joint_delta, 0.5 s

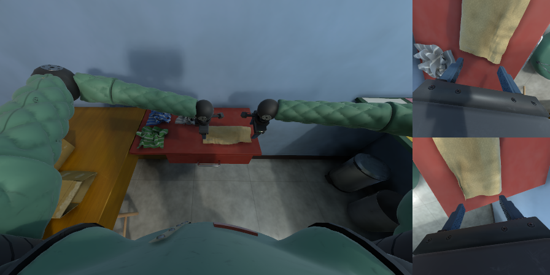R joints 80 61 -101 126 57 -71 -18, 648 -266 847, 29 0 -96, 96 -1 29, 78. L joints 86 31 -107 119 59 -76 5, 650 9 843, 29 0 -96, -96 1 -29, 78. Torso joints 681. Base. Head 0 52. Camera 138 -3 1433, 61 0 -79, 0 -100 0

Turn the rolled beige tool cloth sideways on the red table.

R527445509371709452375514 L502485532378708506345514 B500500500 E501500
